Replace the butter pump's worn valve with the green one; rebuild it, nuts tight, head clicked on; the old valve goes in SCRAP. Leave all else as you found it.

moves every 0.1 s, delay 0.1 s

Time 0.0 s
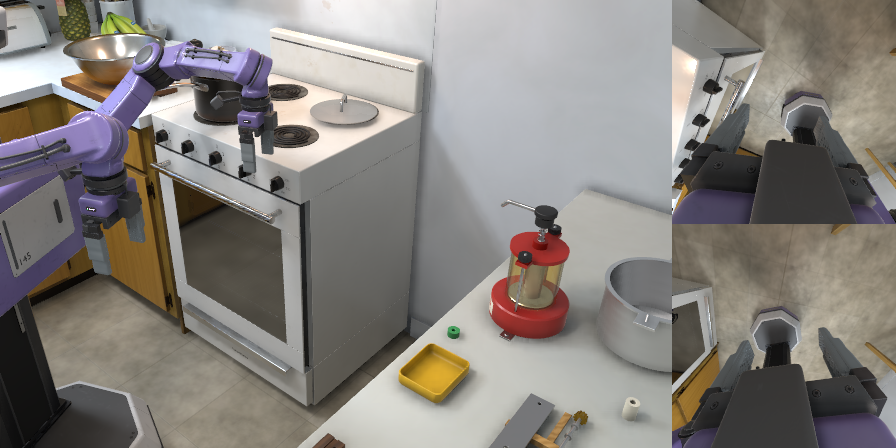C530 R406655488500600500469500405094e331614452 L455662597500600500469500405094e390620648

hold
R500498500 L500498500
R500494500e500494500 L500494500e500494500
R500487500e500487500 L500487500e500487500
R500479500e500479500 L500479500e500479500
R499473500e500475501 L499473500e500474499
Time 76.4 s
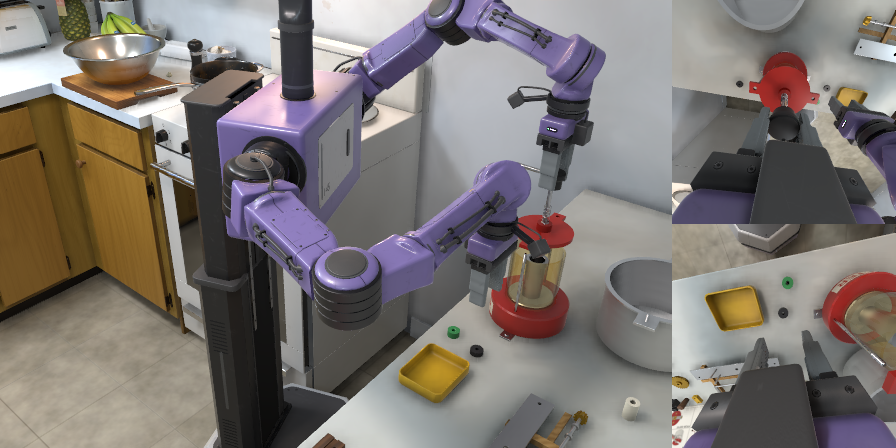C530 R566669485500600500565500576050e504626431 L598629514500600500435500424040e558576589

R531460530 L533479548e507500529
R541478540 L538492556e511504535
R547492545 L541499559e512507536
R549500546 L540500558e510508533
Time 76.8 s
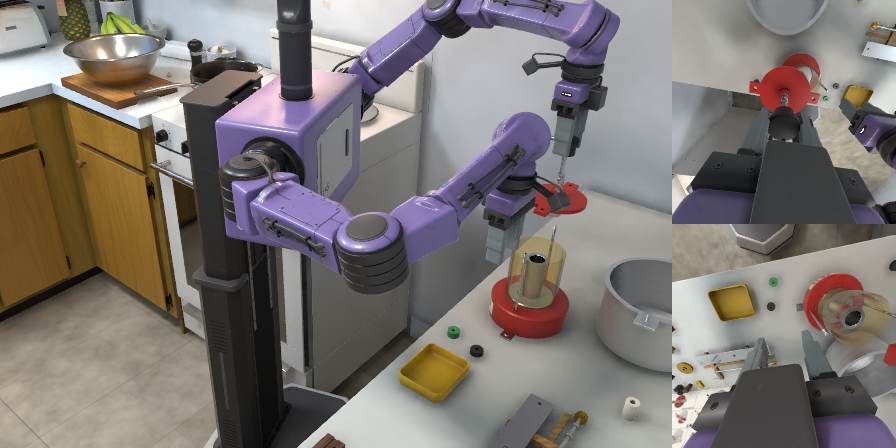C530 R576656495499600500564501576050e517619442 L609622530500600500435500424040e561576600

R548504545 L539499558e509509530
R542504540 L538499557e509510526
R534504533 L539499558e509511523
R524503522 L538505556
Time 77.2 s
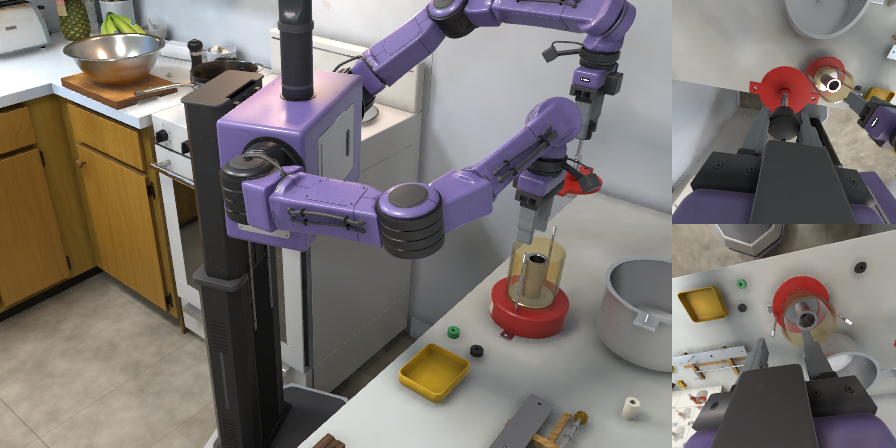C530 R592657509499600500564501576050e529617459 L623622549500600500434500424040e564579609

R513502511 L536513553
L530526545
L523538535
L515548523e510520519
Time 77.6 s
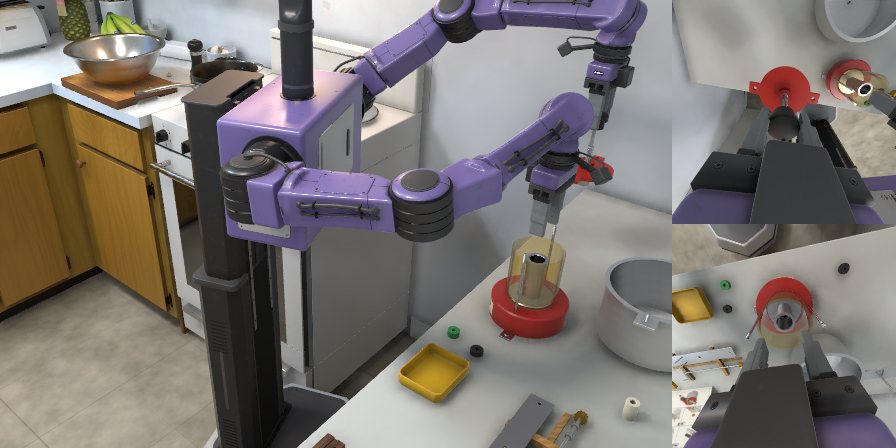C530 R597657513499600500565501576050e531617464 L635628566500600500435500424040e568585616

L508554513e509520517
L503556506e509520514
L500556502
R499500500 L499555500
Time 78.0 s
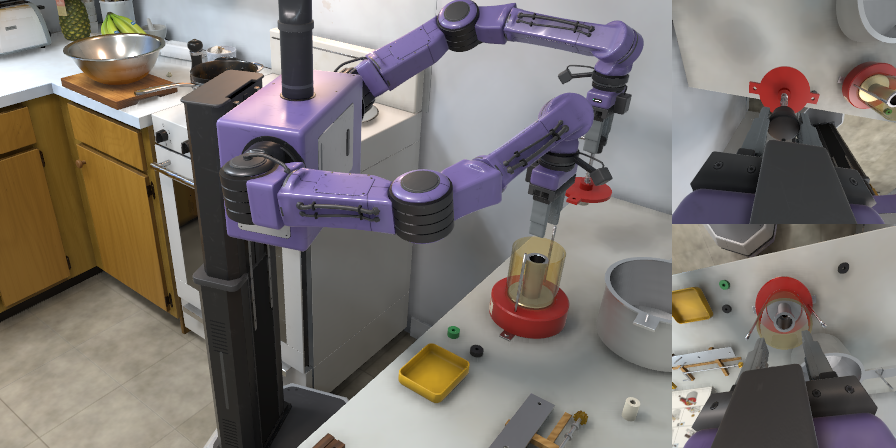C530 R597657513500600500565501576050e531617463 L639647571500600500435500424040e571591621

L499555499
L499551500
L499544500
L499530500e505513502
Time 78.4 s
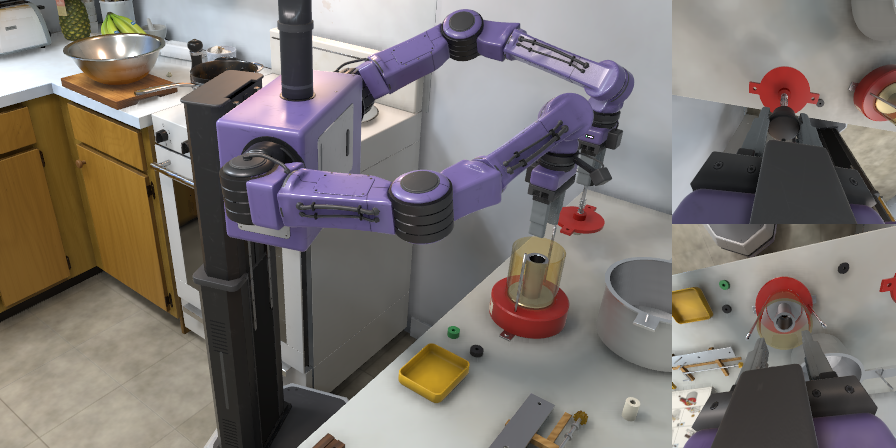C530 R597657513500600500565500576050e531617463 L639666571500600500435500424040e573597622

L499516500
hold
hold
hold
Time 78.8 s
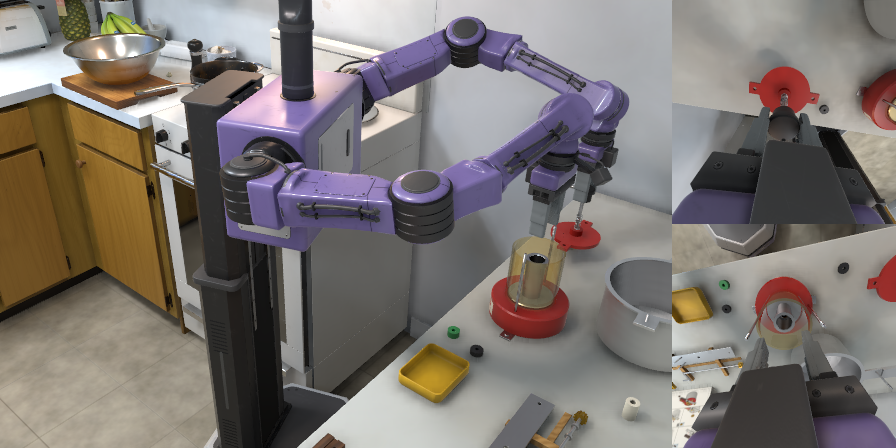C530 R597657513500600500565501576050e531617463 L639672571500600500435500424040e574599622

hold
hold
hold
L499497500
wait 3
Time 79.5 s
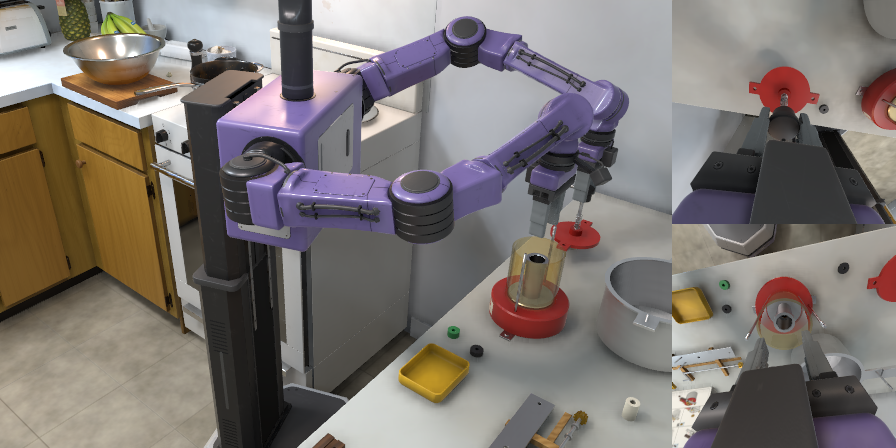C530 R597657513500600500565501576050e531617463 L638672571500600500435500424040e574599622

R500509500
R499519500
R499527500
R499529501
R499527501
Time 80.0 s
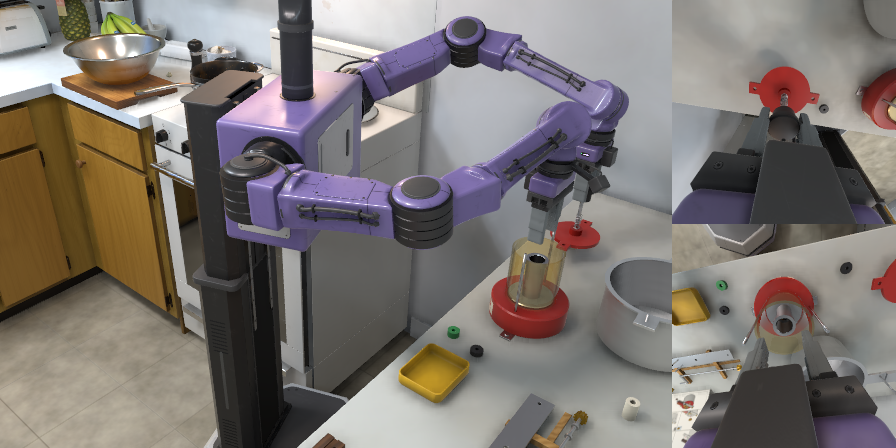C530 R597664513500600500565501576050e531622463 L638672571500600500435500424040e574599622

R499526501
R499524500
R499523499
R500522499
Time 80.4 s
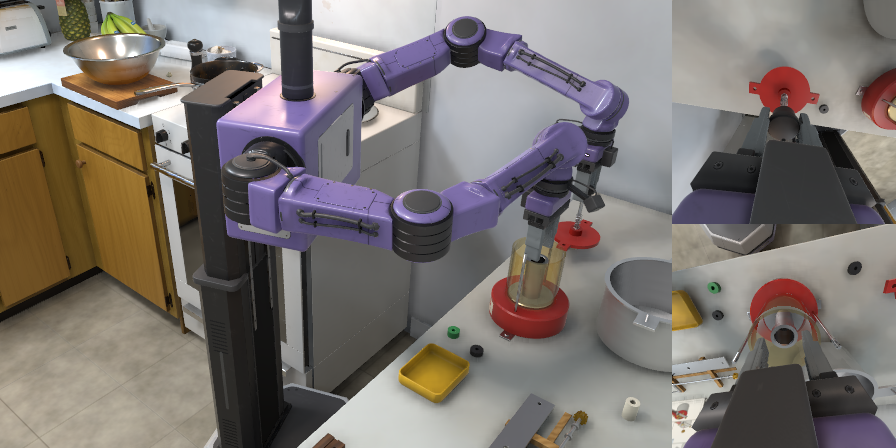C530 R597672513500600500564501576050e531627462 L638672571500600500435500424040e574599622

R500519499
R500513500
hold
hold
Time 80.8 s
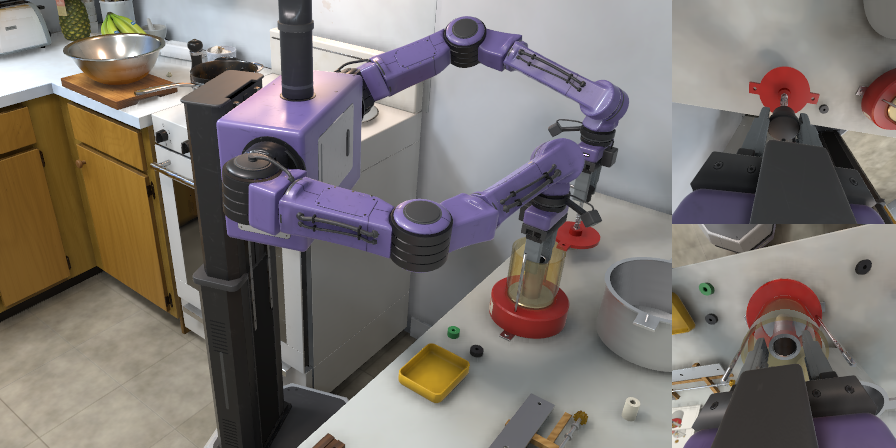C530 R597679513500600500564501576050e531630462 L638672571500600500435500424040e574599622

R499500500
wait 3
R499500500500500500460
R499500500500500500460
R499500500500500500460
hold
hold
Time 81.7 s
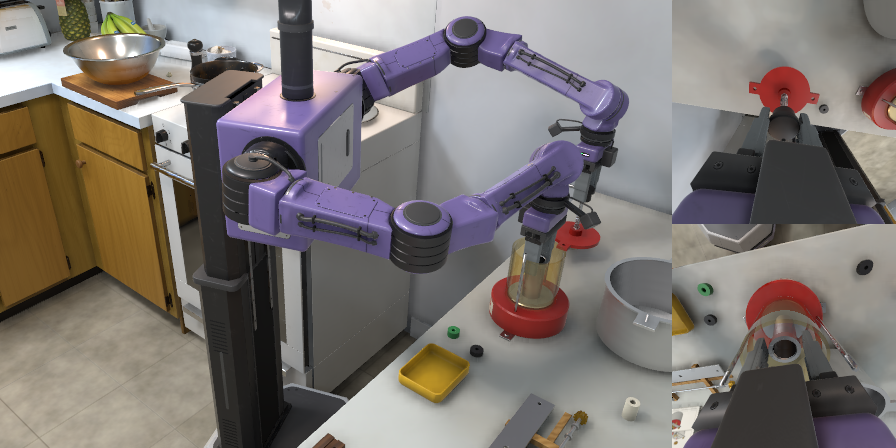C530 R597679513500600500564500576041e531630462 L638672571500600500435500424040e574599622

R500499500500500500490
R500498500500500500490
R500491500500500500490
R499482500
R499472500
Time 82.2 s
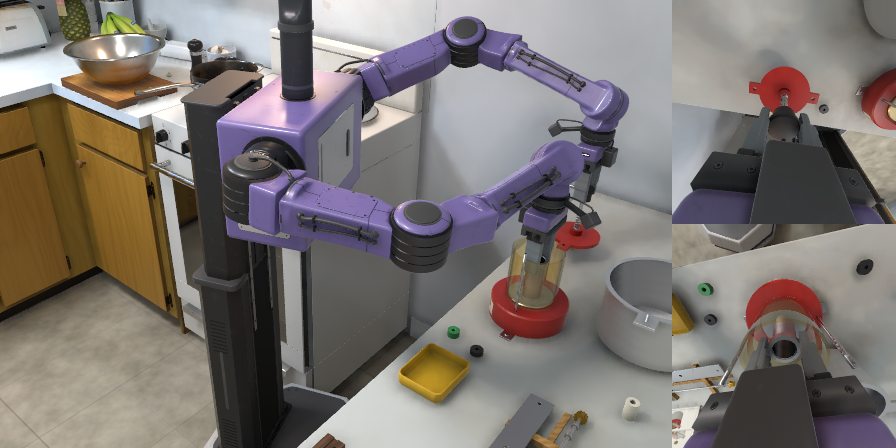C530 R597678513499600500565501576042e531628462 L639672571500600500435500424040e574599622

R499465500
R499454500
R500444500
R499436501
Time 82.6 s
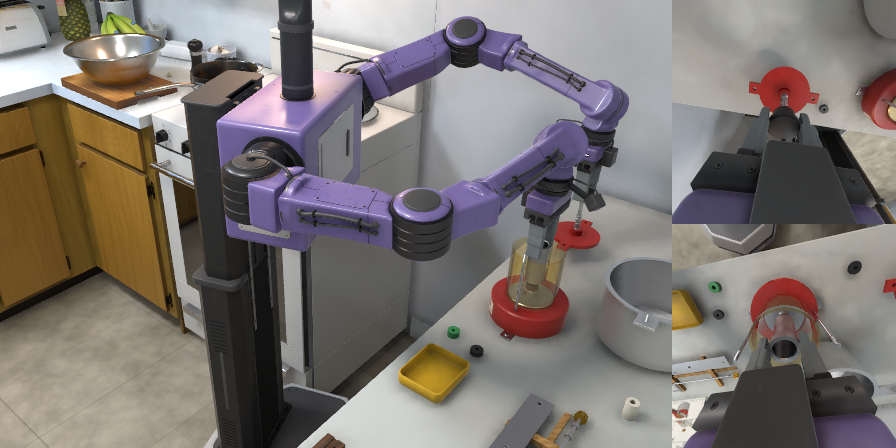C530 R597666513499600500565501576042e531620463 L638672571500600500435500424040e574599622

R498435499
R492440488
R486450473e487477482
R478468457e479488464
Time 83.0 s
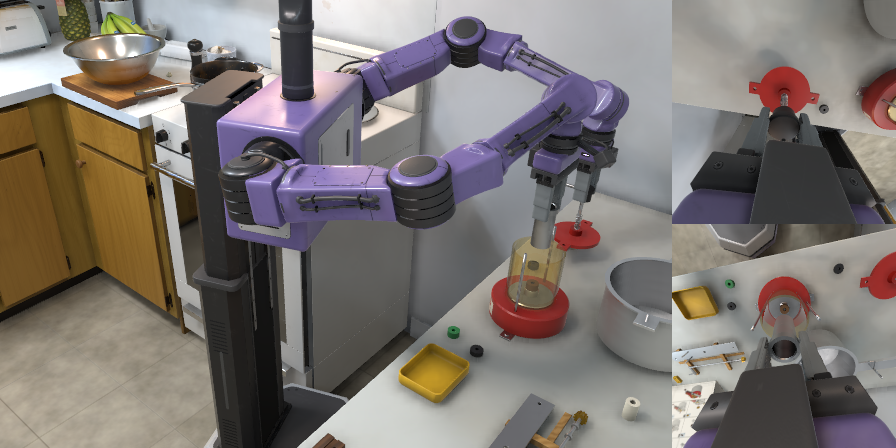C530 R596647513499600499564501576042e530610464 L638672571500600500435500424040e574599622

R473484447
R469496441
R469501440
R469510442500500500500
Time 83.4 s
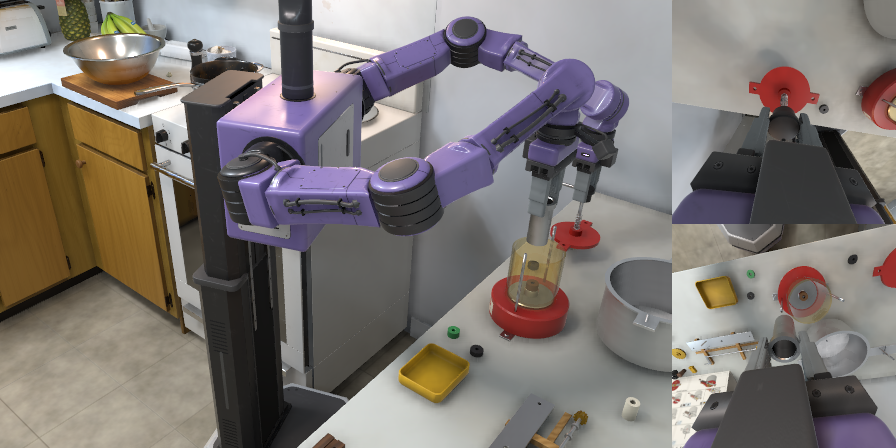C530 R588639497500600500565500576042e522607451 L638672571500600500435500424040e574599622

R471520446
R477537456
R483551468
R491561482
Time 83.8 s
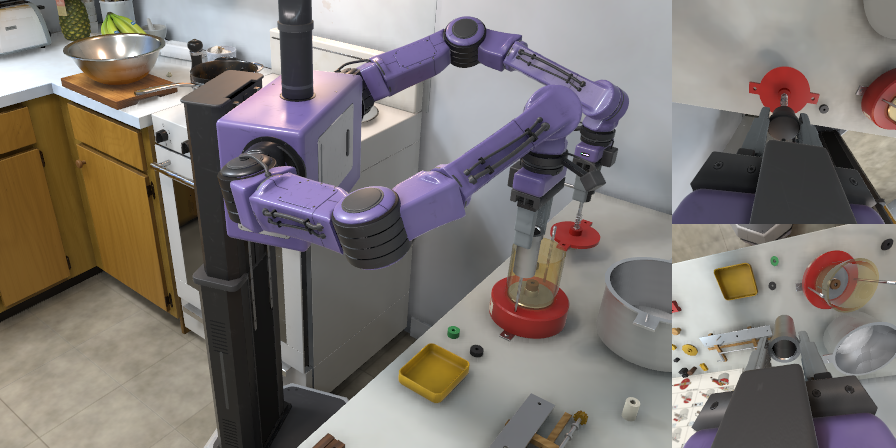C530 R578647477500600500565500576042e507615434 L638671571500600500435500424040e574599622

R495565493 L500499500
R498566499
R498565500
R499562500e496534499
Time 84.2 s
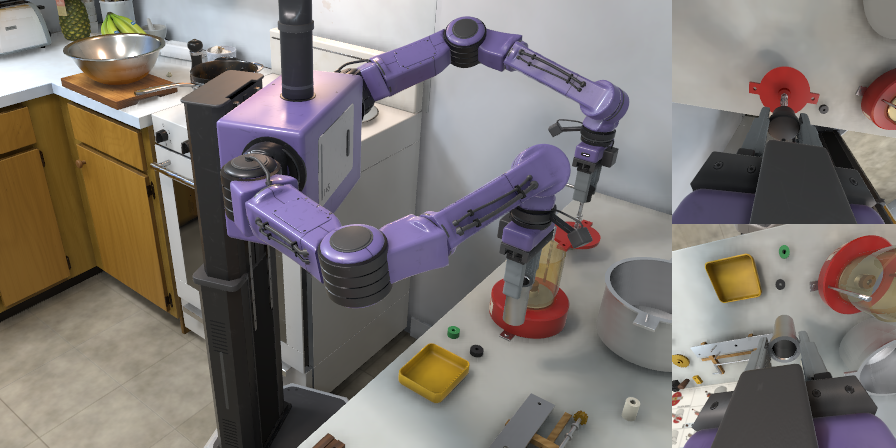C530 R576669474500600500565500576042e505626431 L639672571500600500435500424040e574599622

R499556500e497532501
R499544500
R499531500
R499520500
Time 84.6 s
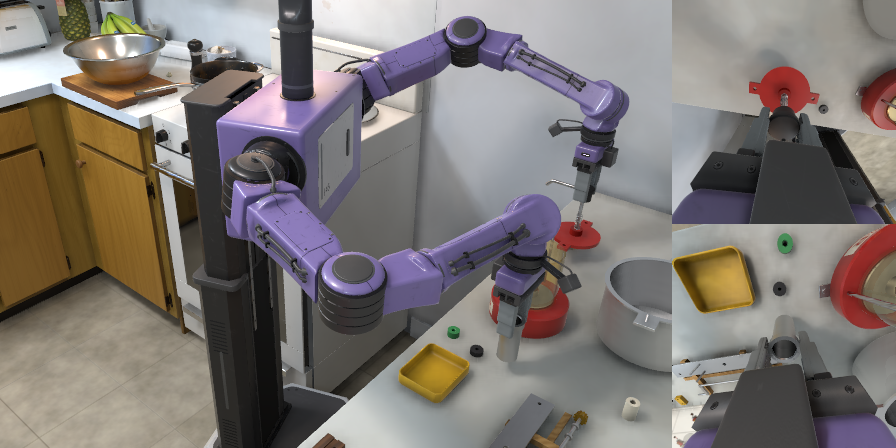C530 R576688474500600500564500576042e504635432 L638672571500600500435500424040e574599622

R499515500
R499509500
R499504500
hold
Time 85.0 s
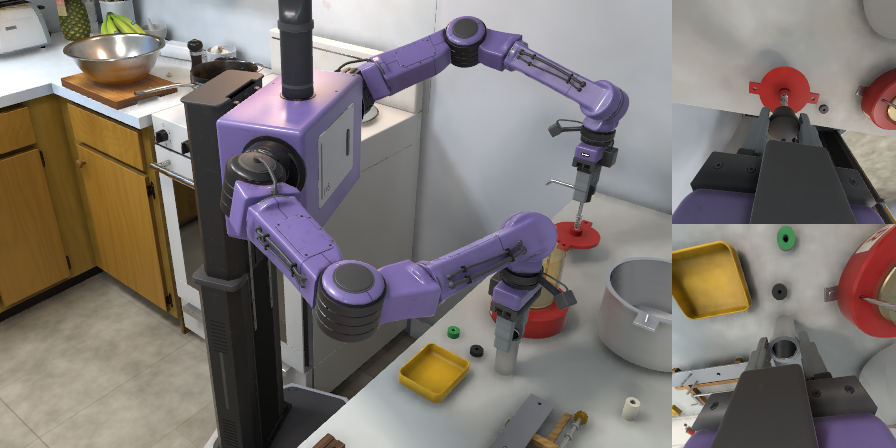C530 R576693474500600500565500576042e503637432 L638672571500600500435500424040e574599622

hold
hold
hold
R500500500500500500510
R500500500500500500508
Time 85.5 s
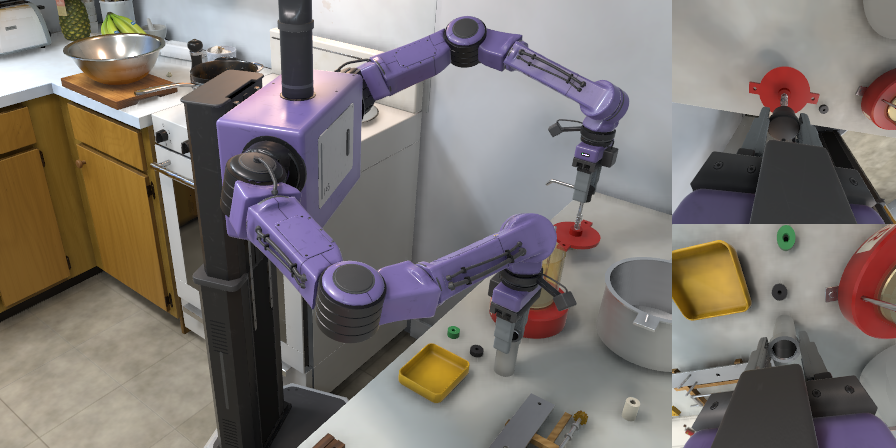C530 R576693474500600500564500576052e503637432 L638672571500600500435500424040e574599622

hold
hold
R499494500
R499484500
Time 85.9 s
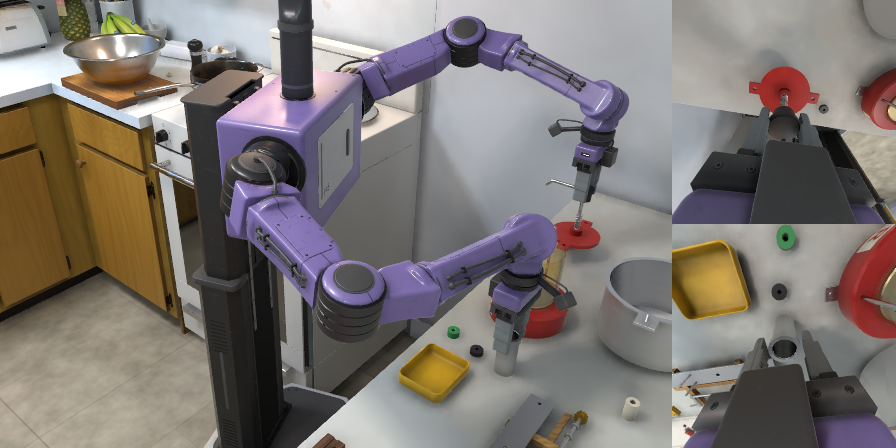C530 R576693474500600500564500576050e503637432 L638672571500600500435500424040e574599622

R499469500
R500454500
R500443501
R500438501
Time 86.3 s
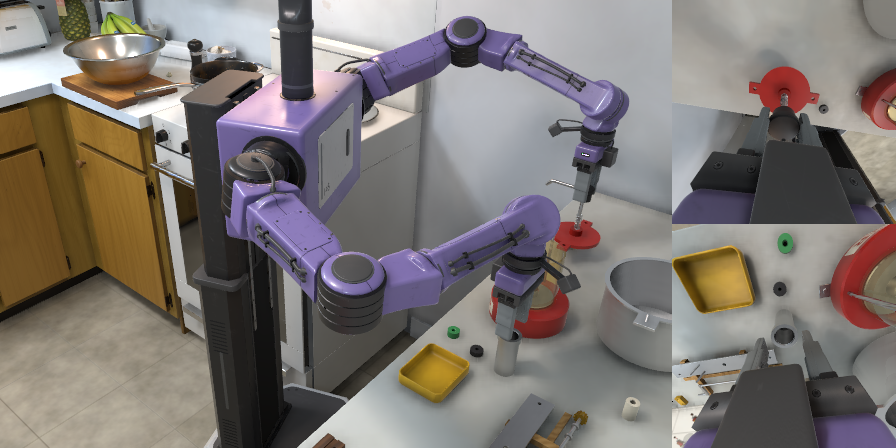C530 R576679474500600500564500576050e504630431 L638672571500600500435500424040e574599622

R501437504
R504439510
R510448523
R518462537
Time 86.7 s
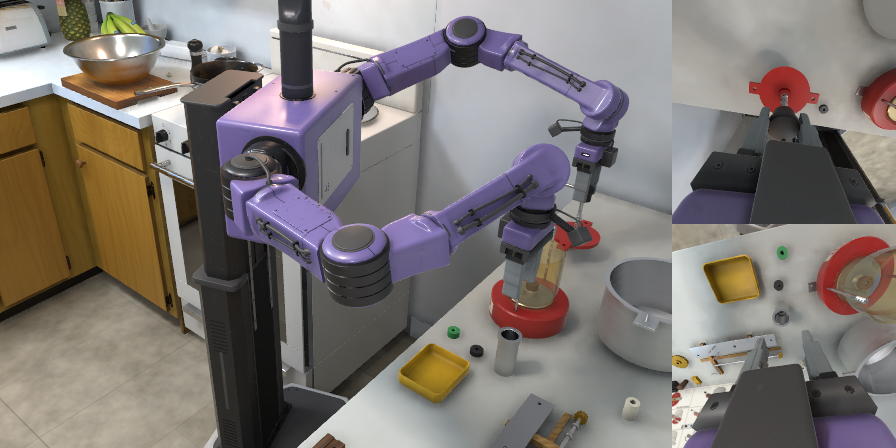C530 R578659477500600500565500576050e508619434 L638671571500600500435500424040e574599622

R524477548
R527489555e538495540
R528497557
R528500558
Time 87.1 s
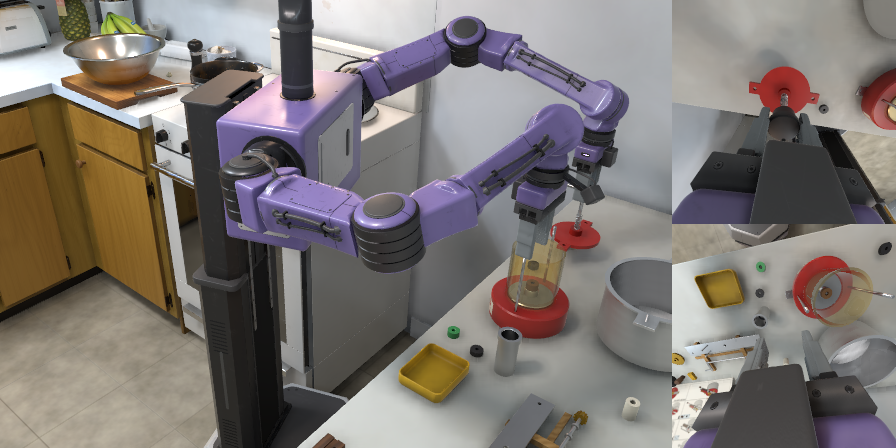C530 R587653494499600500564501576050e520616446 L638672571500600500435500424040e574599622

R527504554
R524509550
R518516538
R511522523
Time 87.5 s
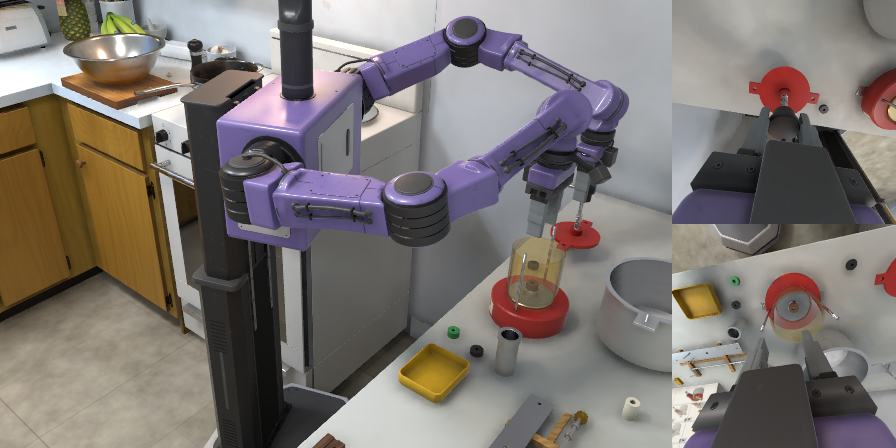C530 R595655511499600499564501576050e530616461 L638672571500600500435500424040e574599622

R505521509
hold
hold
hold
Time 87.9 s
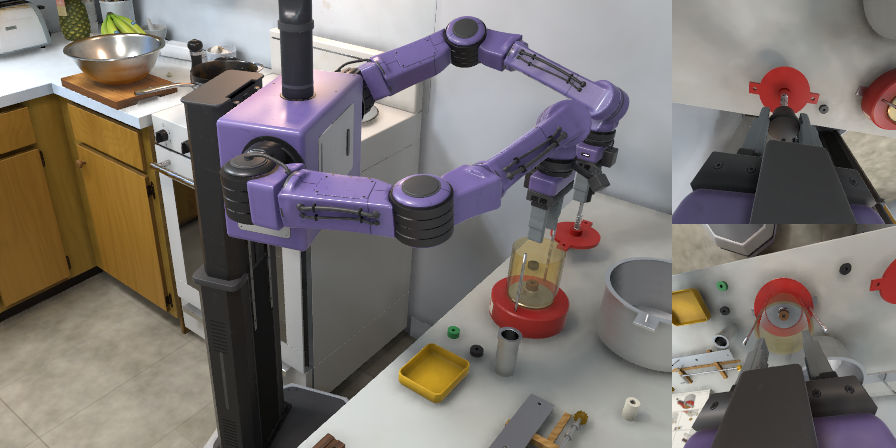C530 R597661513500600500565500576050e531619463 L638672571500600500435500424040e574599622

hold
R499512500500500500485
R499525500
R499538499500501500500
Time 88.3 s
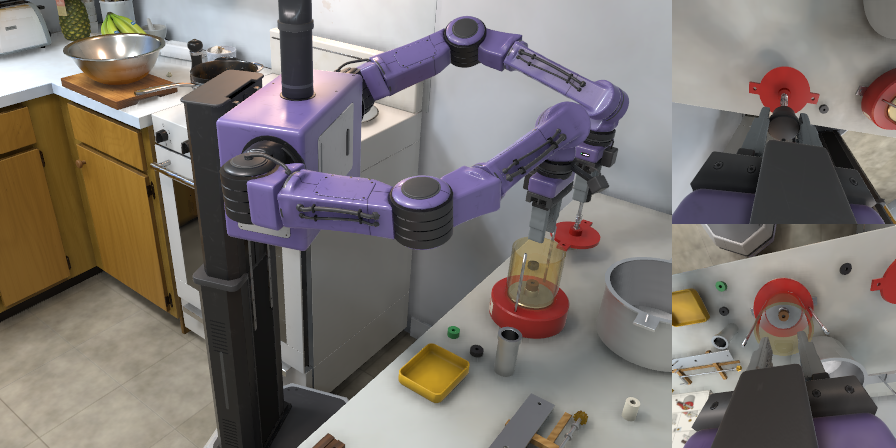C530 R597664514500600500565500576035e531621463 L638672571500600500435500424040e574599622

R500544500
R500547500
R500547500
R499539500
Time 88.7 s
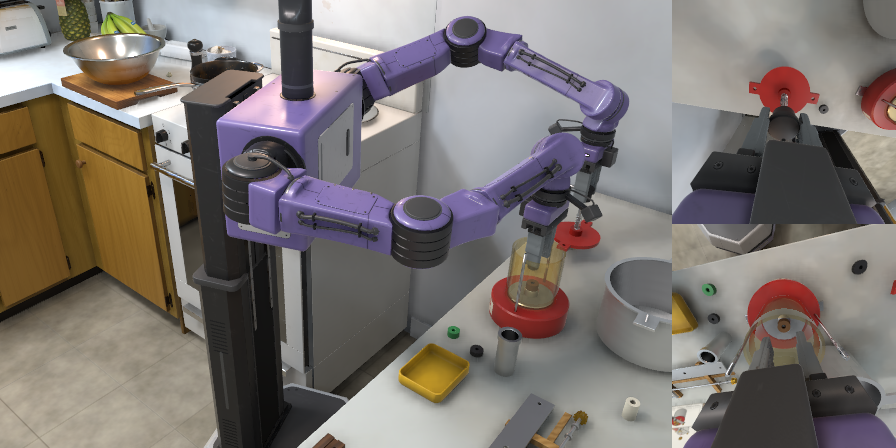C530 R597679514500600500565500576035e531630462 L638672571500600500435500424040e574599622

R499531500
R499523500
R499519500
R499511500
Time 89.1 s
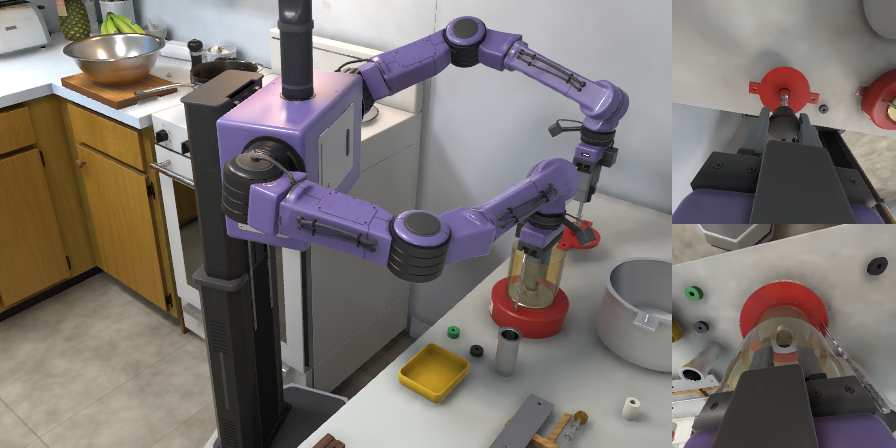C530 R597689514500600500565500576035e530635463 L638672571500600500435500424040e574599622

hold
hold
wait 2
R500500500
R500500500500500500465
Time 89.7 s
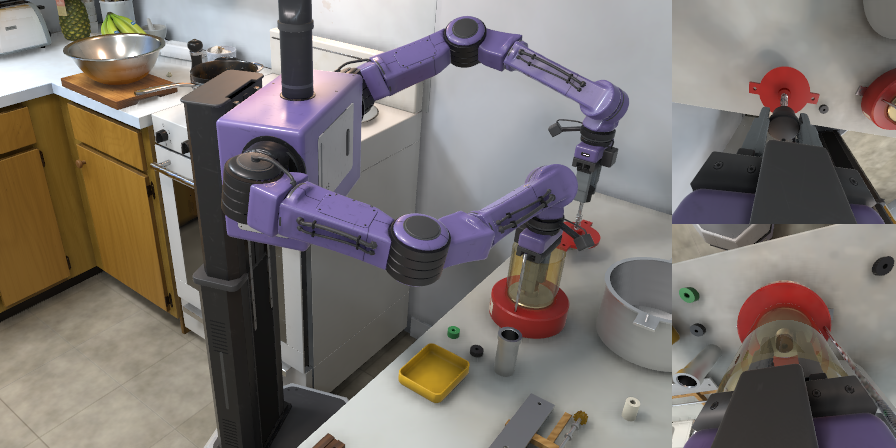C530 R597690514500600500565500576035e530636462 L638672571500600500435500424040e574599622

hold
hold
hold
R499496500
R499488500
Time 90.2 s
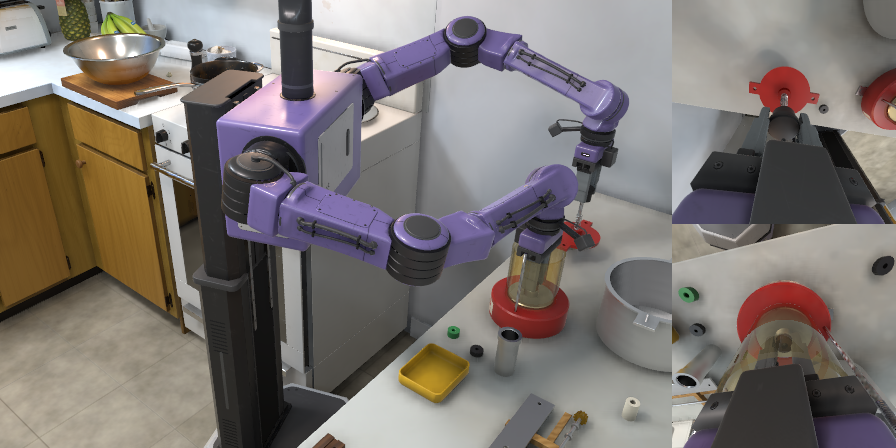C530 R597690514500600500565500576023e530636463 L638672571500600500435500424040e574599622

R499479500e501492499
R500470500e502487500
R500460500
R500448500
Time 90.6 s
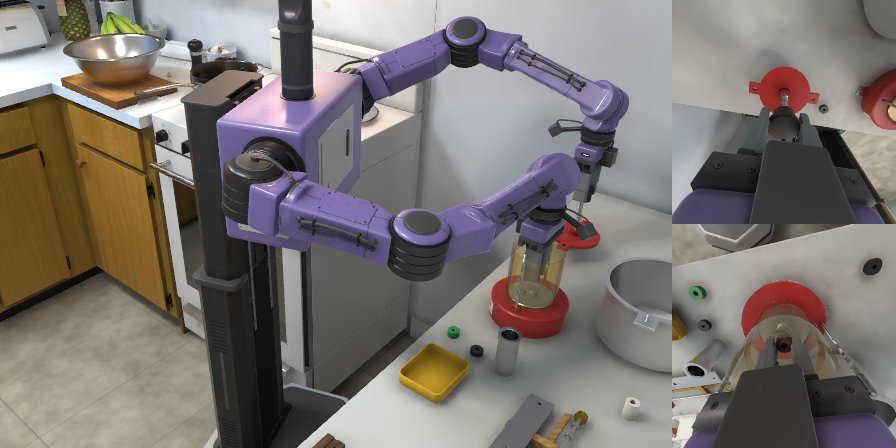C530 R597681514500600500565500576023e530632462 L638672571500600500435500424040e574599622

R499439500
R498434499
R489440492
R476455480
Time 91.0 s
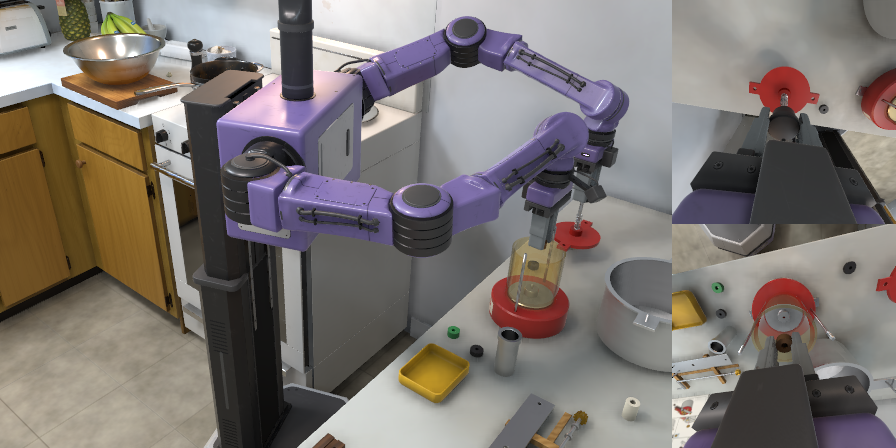C530 R596661513500600500565500576023e531619462 L638672571500600500435500424040e574599622

R462473468
R453487459
R449496455
R447500455
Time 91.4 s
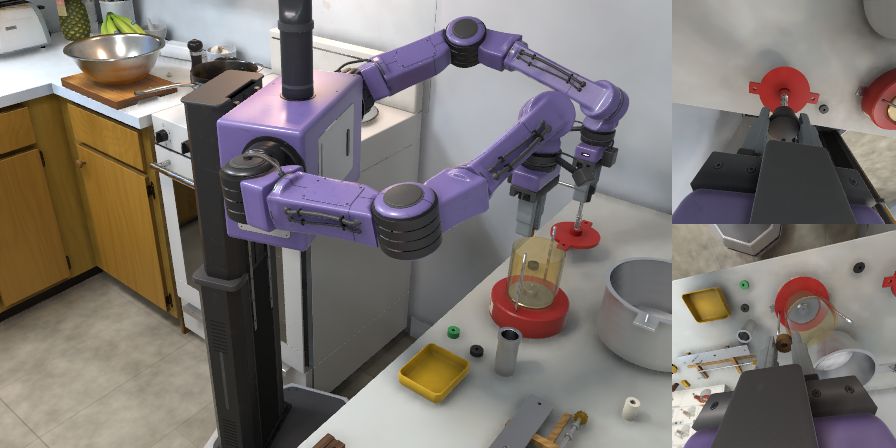C530 R582653501501600500565499576023e521617447 L638672571500600500435500424040e574599622

R447502455e455508453
R447502456e451509456
R447505455
R447509455
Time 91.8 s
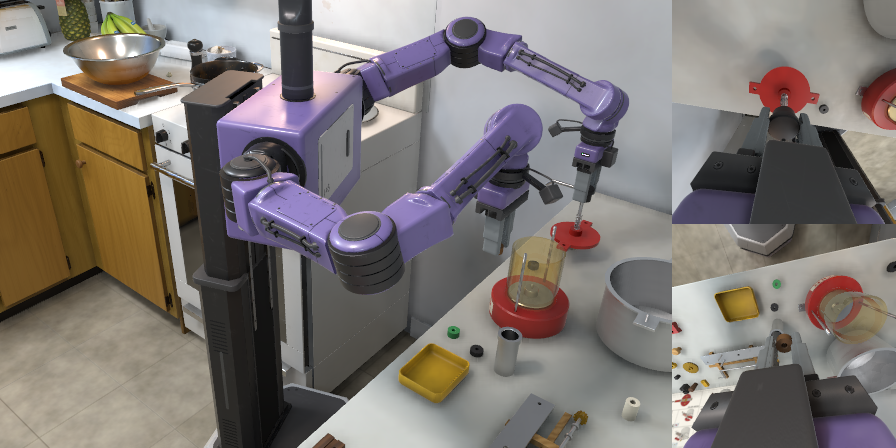C530 R565654487501600500565500576023e504620431 L638671571500600500435500424040e574599622

R450518457
R454528461
R460541467
R469552474
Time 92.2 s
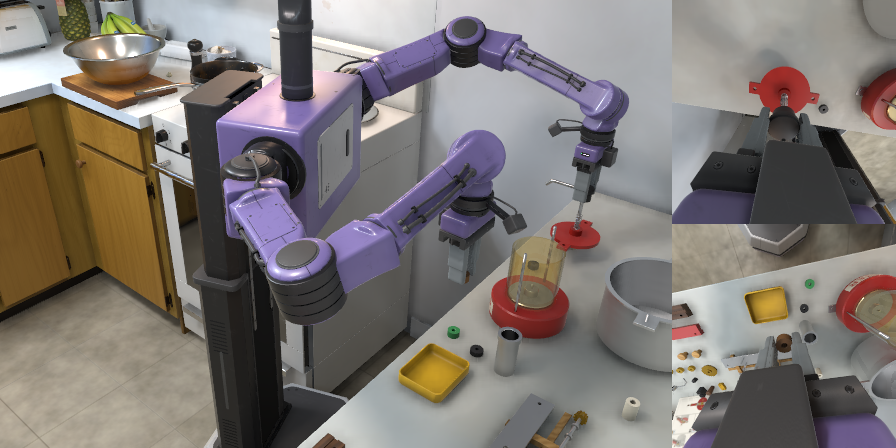C530 R549662473500600500565500576023e484624422 L638671571500600500435500424040e574599622

R478559483
R487563490
R493558495
R497548498
